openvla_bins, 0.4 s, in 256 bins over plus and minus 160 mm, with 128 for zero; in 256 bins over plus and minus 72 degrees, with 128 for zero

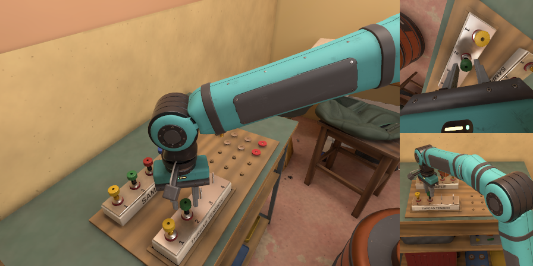R -34 161 555, 4 81 59, -99 11 -7, 36. Camera 1279, -4 -81 -59

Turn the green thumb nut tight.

128 128 128 125 65 81 83
